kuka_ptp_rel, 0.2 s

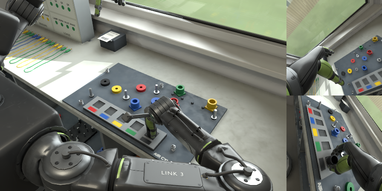R joints 84 61 -97 127 63 -48 27, 407 -144 47, 0 -1 -100, 69 73 -1, 32, tips 15 23 125, 24 68 126, 6 70 125, -10 43 56, -22 42 51. L joints 111 20 -56 84 70 -115 55, 490 84 425, 0 0 -100, -100 0 0, 96, tips 15 12 123, 21 -106 124, 4 -106 125, -13 -107 122, -28 -104 102. Torso joints 401. Base. Camera -62 -485 709, 59 48 -65, 61 -79 -2

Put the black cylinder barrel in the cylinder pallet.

R: PTP_REL {A1 0.17, A2 0.02, A3 0.12, A4 0.06, A5 0.27, A6 -0.16, A7 -0.07}
R: GRIP(35.5)
R: SET_thumb({thumb_x -0.1, thumb_y -6.5, thumb_z 0.4})
R: SET_index({index_x 0.0, index_y 5.3, index_z 0.2})
R: SET_middle({middle_x 0.0, middle_y 4.2, middle_z 0.2})
